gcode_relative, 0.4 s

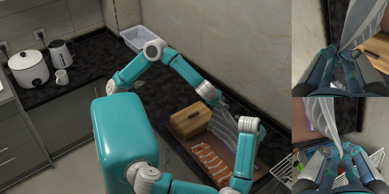R 586 -202 288, 52 23 -82, 78 -52 35, 0, tips 0 -3 123, 7 0 125, 0 8 128, -4 0 127. L 527 54 291, 54 29 -79, -26 -83 -49, 0, tips 0 4 123, 9 0 126, 0 -6 124, -5 0 127. Base. Camera -28 -786 1259, 15 71 -69, 96 -27 -7

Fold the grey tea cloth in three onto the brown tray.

T1 G91 G1 X1.0 Y0.1 Z-10.4 A1.1 B0.3 C-4.9 S0.0
T2 G91 G1 X7.0 Y3.6 Z-8.9 A0.7 B0.5 C-4.9 S0.0
